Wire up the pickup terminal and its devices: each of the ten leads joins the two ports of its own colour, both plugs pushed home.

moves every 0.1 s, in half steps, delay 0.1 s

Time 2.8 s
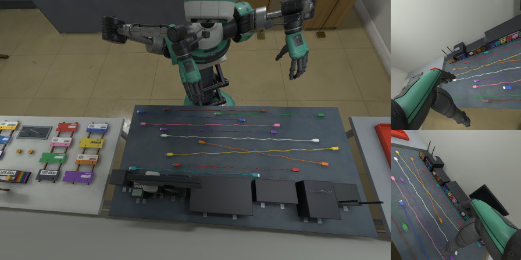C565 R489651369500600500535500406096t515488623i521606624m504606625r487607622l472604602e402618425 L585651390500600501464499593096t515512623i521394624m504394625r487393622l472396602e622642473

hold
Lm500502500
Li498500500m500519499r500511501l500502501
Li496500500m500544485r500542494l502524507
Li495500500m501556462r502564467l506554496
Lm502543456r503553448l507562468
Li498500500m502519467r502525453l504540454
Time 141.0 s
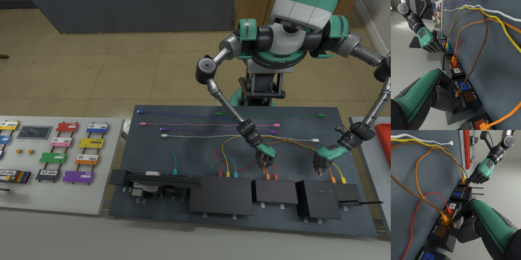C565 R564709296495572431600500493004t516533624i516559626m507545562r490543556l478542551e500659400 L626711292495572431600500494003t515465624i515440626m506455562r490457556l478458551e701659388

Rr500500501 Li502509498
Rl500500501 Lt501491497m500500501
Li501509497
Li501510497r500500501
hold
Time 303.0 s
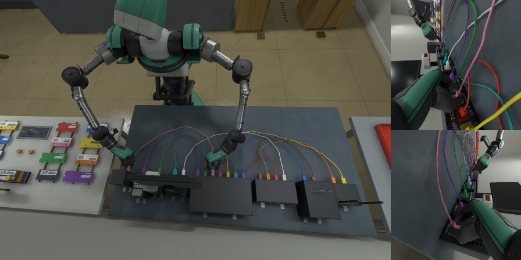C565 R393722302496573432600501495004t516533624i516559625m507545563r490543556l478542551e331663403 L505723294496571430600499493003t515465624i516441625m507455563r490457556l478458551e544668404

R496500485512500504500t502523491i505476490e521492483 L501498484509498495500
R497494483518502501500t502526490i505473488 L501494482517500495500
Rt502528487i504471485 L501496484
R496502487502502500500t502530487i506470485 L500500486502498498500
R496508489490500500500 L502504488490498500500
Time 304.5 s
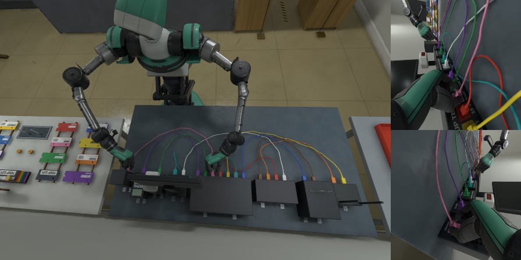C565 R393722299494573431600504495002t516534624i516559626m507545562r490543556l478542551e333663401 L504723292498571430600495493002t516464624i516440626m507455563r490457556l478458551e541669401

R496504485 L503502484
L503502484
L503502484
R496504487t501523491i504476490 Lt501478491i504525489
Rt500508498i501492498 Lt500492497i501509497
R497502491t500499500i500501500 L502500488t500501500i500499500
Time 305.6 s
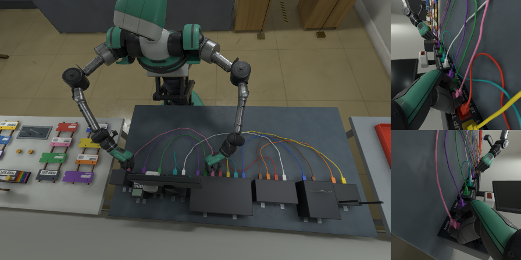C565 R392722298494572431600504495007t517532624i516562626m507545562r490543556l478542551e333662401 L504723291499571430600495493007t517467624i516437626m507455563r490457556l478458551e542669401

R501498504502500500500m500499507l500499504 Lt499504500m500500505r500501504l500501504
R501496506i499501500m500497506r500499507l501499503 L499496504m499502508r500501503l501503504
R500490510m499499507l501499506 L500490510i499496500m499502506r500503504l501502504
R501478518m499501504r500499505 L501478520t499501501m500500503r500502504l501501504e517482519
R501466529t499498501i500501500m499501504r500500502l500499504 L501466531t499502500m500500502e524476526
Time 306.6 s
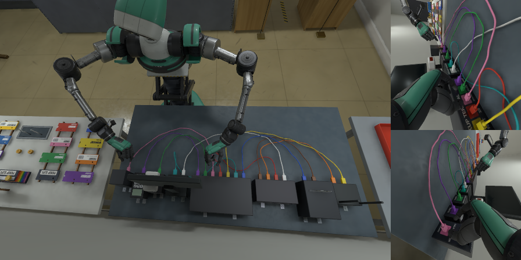C565 R393711309494573432600504494014t515526625i515568625m506544573r490541566l478539559e327652408 L505712302499571429600495493015t515474624i515432625m506457573r490460565l479461559e550663411

R499496504 L499496504
hold
hold
hold
hold
hold
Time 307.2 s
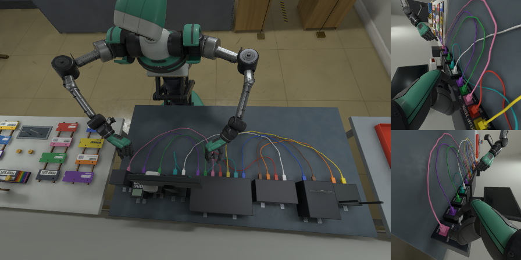C565 R393710311494573432600504494014t515526625i515568625m506543574r490541566l478539559e326650409 L505710304499571430600495493014t515474624i515432625m506457574r490460566l479461559e551662413

R502500500
hold
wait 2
R499494506 L501494506
R500486510 L500486510
R501476520 L501476520
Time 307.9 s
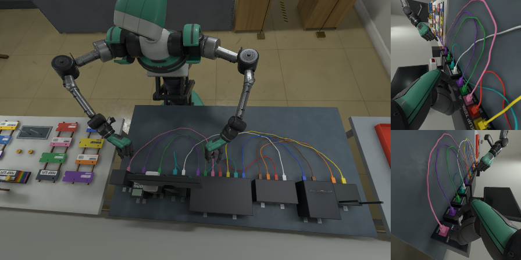C565 R393709312494573432600504494014t515526625i515568625m506543574r490541566l478539559e326650409 L505710304499571430600495493014t515474624i515432625m506457574r490460566l479461559e551662413

R501468529 L501468529
R502458537 L504460537
R501452541e487466530 L503454541
R503452543e487468530 L503450543
R503452541 L501450541
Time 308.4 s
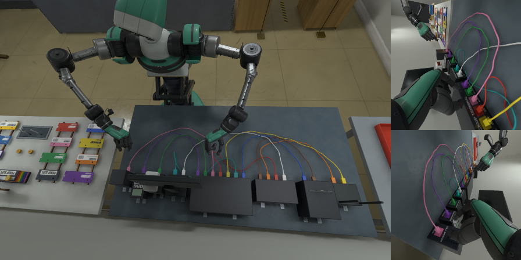C565 R394699320494573432600503494014t515526625i515568625m506543574r490541566l478539559e323645415 L506700312499571430600495493014t515474624i515432625m506457574r490460566l479461559e555661421

R502458537 L502456537
R501462531 L501464533
R502472523 L502474525
R501482516 L502482514
R501490508 L501490506
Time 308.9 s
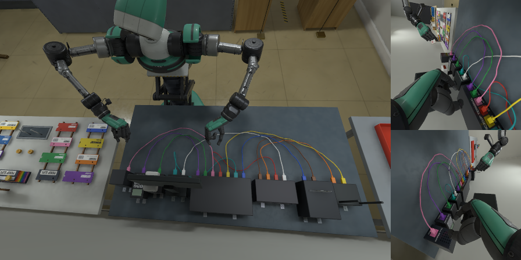C565 R395690328494573432600503494014t515526625i515568625m506543574r490541566l478539559e319640422 L506691321499571430600495493014t515474624i515432625m506457574r490460566l479461559e558660428

hold
L500500500
hold
hold
hold
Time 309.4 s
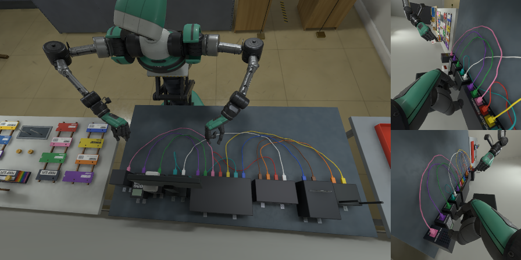C565 R395690328494573432600503495014t515526625i515568625m506543574r490541566l478539559e319640422 L507690321499571430600495493014t515474624i515432625m506457574r490460566l479461559e558660429

hold
hold
hold
hold
hold
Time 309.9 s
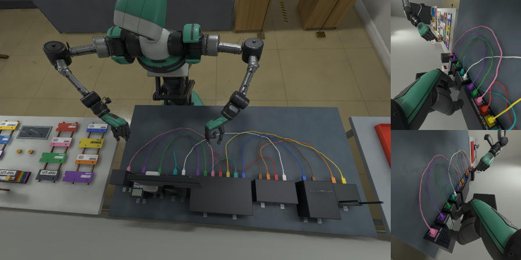C565 R395690328494573432600503494014t515526625i515568625m506543574r490541566l478539559e319640422 L507690321499571430600495493014t515474624i515432625m506457574r490460566l479461559e558660429

done
